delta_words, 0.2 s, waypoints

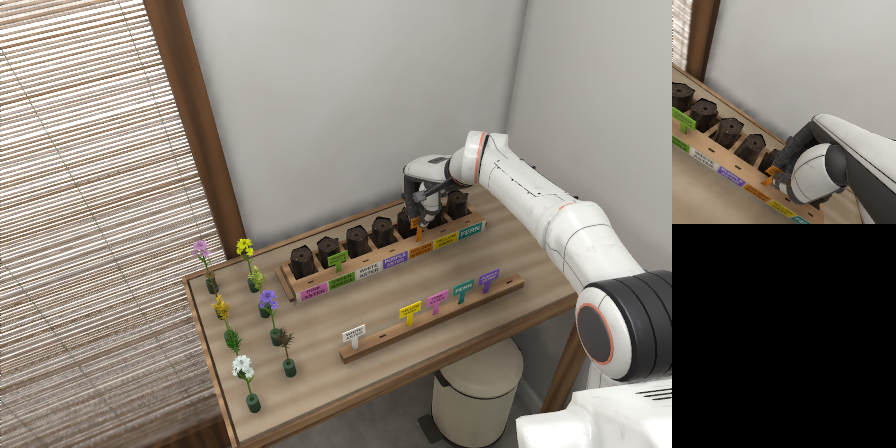R 124 798 855, -4 100 6, -41 -7 91, 0, tips 22 56 176, 34 75 178, 10 75 178, -15 61 80, -31 59 73. Base. Camera 918, -5 68 73, 100 8 0

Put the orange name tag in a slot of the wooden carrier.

R down 6 near 1 tipaway 0 open 1t502510497i499496499m499495498r500500500l501499500 B500500500
